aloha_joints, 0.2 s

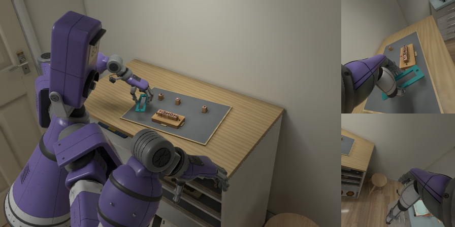R joints -49 76 129 114 102 -104 13, 291 -451 329, 0 0 -100, 100 0 0, 96, tips 15 -12 123, 21 106 124, 4 106 125, -13 107 122. L joints 100 96 -80 122 92 -48 -7, 413 340 76, 0 0 -100, -86 52 0, 39, tips 15 -20 124, 24 -74 125, 7 -74 125, -10 -43 56. Torso joints 430. Base. Camera 52 -919 961, 30 74 -60, 90 -42 -7
[1.746, 1.676, -1.392, 2.130, 1.610, -0.835, -0.116, 0.40, 0.015, -0.020, 0.124, 0.024, -0.074, 0.125, 0.007, -0.074, 0.125, -0.010, -0.043, 0.056, -0.857, 1.329, 2.247, 1.983, 1.779, -1.807, 0.226, 1.00, 0.015, -0.012, 0.123, 0.021, 0.106, 0.124, 0.004, 0.106, 0.125, -0.013, 0.107, 0.122, 0.430, 0.000, 0.000, 0.000]

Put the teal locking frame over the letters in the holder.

[1.733, 1.578, -1.353, 2.243, 1.240, -0.928, 0.487, 0.25, 0.016, -0.040, 0.119, 0.023, -0.063, 0.123, 0.006, -0.063, 0.122, -0.010, -0.043, 0.056, -0.857, 1.329, 2.246, 1.983, 1.779, -1.807, 0.226, 1.00, 0.015, -0.012, 0.123, 0.021, 0.106, 0.124, 0.004, 0.106, 0.125, -0.013, 0.107, 0.122, 0.430, 0.000, 0.000, 0.000]
